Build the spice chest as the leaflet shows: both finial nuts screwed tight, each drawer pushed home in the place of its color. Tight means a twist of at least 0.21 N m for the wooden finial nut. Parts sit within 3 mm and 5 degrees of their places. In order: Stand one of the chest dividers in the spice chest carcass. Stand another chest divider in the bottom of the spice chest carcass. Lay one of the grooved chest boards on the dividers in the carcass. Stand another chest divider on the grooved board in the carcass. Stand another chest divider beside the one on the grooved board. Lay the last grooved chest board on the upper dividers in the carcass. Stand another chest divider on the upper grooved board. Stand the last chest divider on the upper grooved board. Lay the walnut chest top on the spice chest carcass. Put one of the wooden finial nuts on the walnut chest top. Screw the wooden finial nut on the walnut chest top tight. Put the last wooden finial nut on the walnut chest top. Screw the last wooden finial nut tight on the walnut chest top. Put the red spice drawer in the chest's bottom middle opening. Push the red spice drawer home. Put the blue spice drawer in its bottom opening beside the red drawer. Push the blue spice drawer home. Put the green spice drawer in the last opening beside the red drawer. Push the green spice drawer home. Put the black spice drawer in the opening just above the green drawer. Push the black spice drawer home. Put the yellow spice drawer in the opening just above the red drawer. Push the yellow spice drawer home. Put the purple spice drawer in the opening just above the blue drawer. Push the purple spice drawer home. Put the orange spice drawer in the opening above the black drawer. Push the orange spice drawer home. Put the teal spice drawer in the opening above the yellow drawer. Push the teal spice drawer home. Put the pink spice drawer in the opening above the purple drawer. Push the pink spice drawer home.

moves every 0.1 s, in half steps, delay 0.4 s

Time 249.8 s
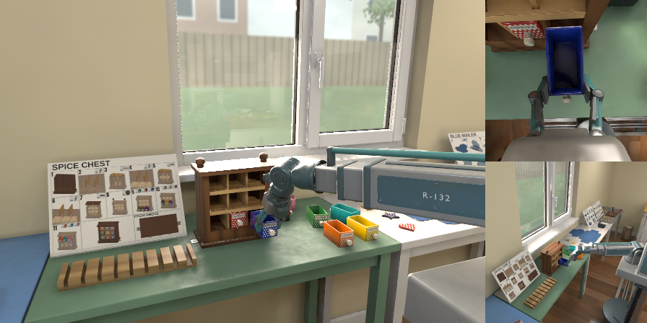C513 R522607495483587547594500535054e551555451

R478498559
R478500559
R479502552
R487502536
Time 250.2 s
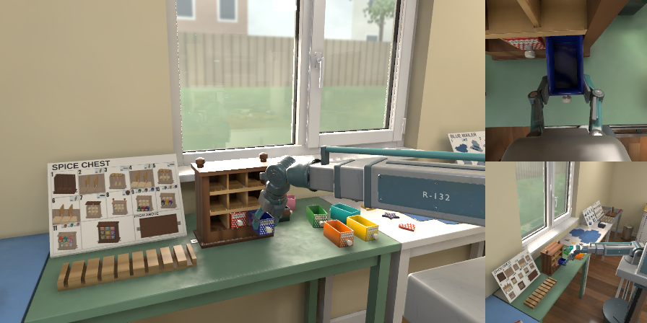C513 R520607500483587547594500535054e549556456

R494500520
hold
hold
hold
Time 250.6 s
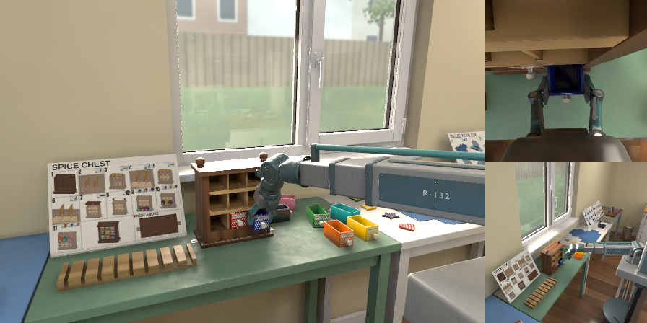C513 R517607509483587547594500535054e545556464

R500500500500500500513
hold
hold
hold
hold
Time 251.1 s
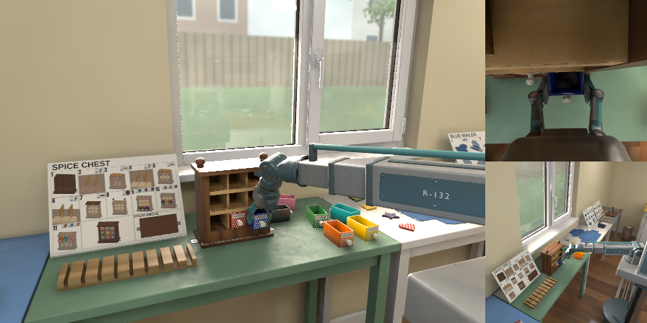C513 R516607511483587547594500535054e544556467

hold
R503500490502500501500
R509500475508500502500
R515500458512500504500
R518500449513500505500
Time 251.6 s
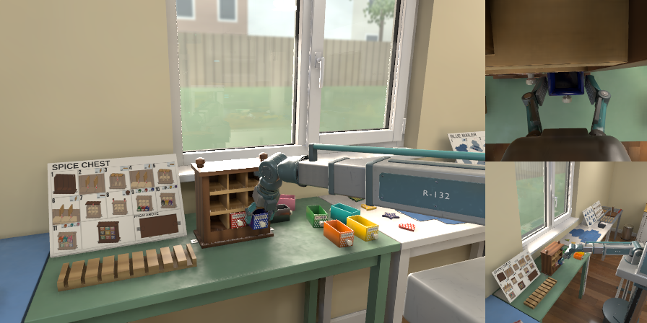C513 R516607511483587547594500535067e544556467

R517502455512500504500
R511506467
R507508483504500502500
hold
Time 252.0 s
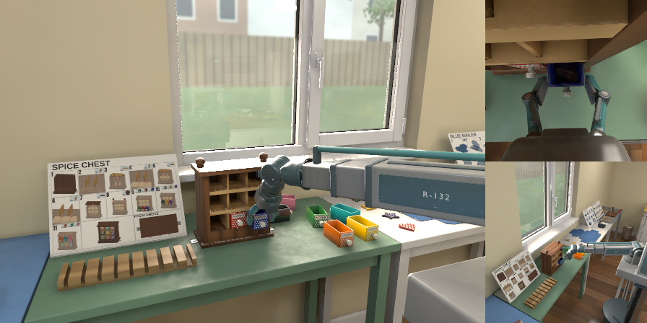C513 R518607507482584550594500535067e545557462

hold
hold
R500500500500500500462
hold
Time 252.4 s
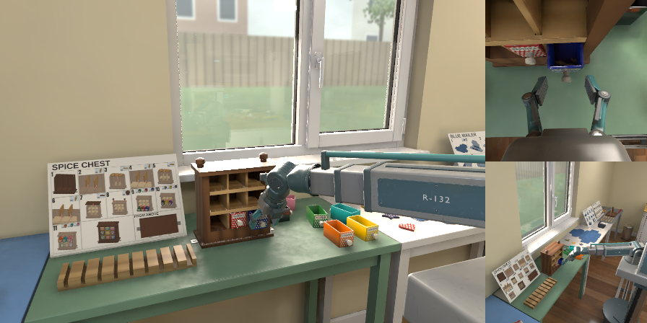C513 R520608502480582554594500535067e549559454

hold
hold
hold
hold
hold
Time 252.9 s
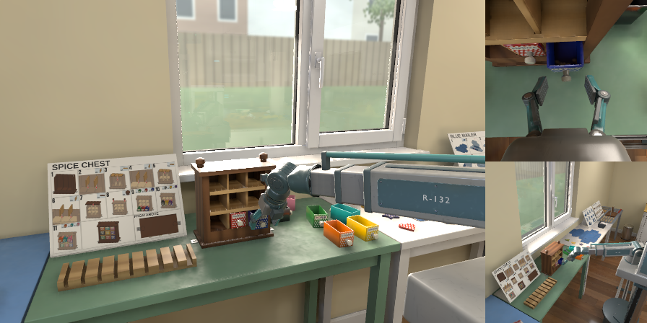C513 R520608502480582554594500535063e549559454

hold
R498500508
R491500520
R487500534
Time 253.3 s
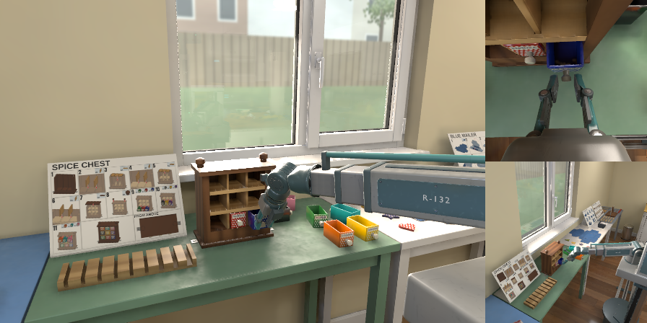C513 R520608502480582554594500535029e549559454

R485500542
R485500542
R487500536
R489500530
R491500525
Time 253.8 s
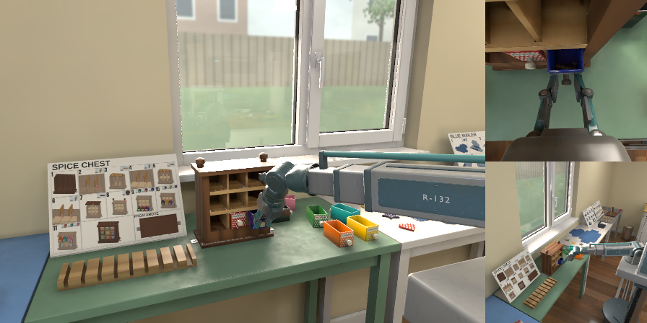C513 R518608505480582554594500535029e548559456

R492500519
hold
hold
R505492487
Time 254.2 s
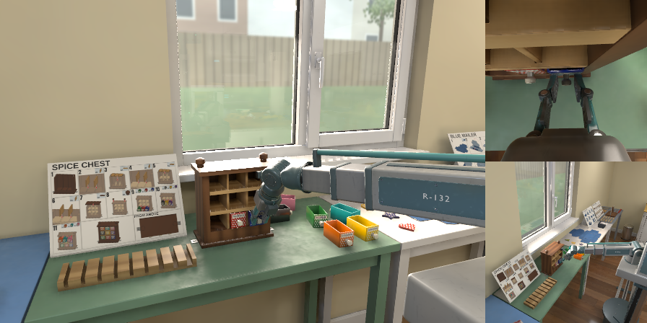C513 R516608511480582554594500535029e546559462

R513484466
R528474451
R542470446500500500503
R564468464
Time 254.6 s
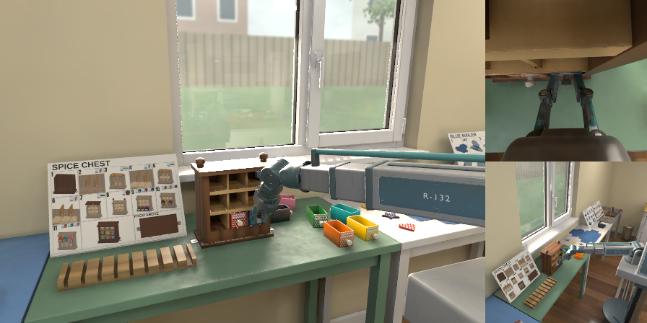C513 R516608512480582553594500534029e545559464

R585466489500500500518
R603464519
R613468544500500500526
R611476564500502500500
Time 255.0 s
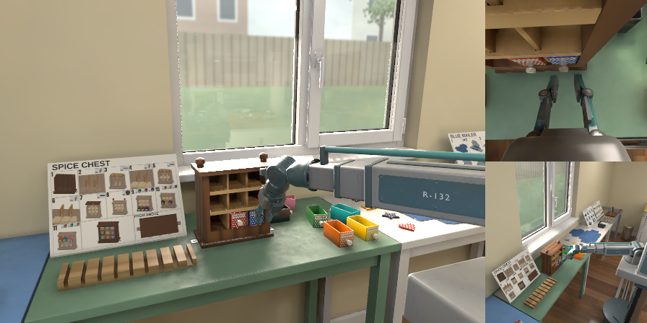C513 R521604505480582554594500535029e549556458

R609482576498506499517
R606490586496512498500
R603500591494520499500
R601510595492524498500
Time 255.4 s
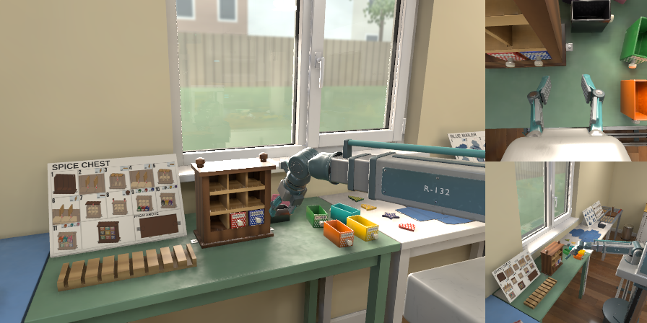C513 R537599508480582554594500535060e562551457

R597520594492528498500
R593534593491528495500
R587546584493526496500
R567554565495520497500
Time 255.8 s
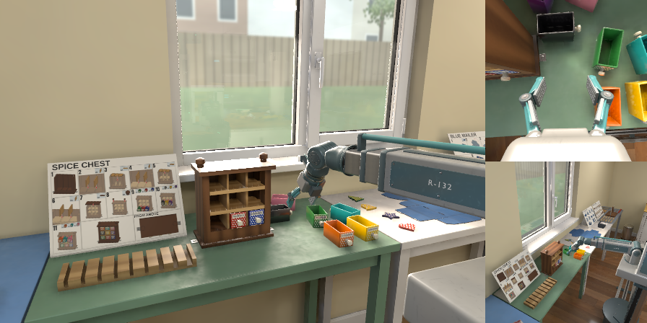C513 R554597521484583553596501528072e575549468

R546552545496514498500
R526540523
R514524512
hold
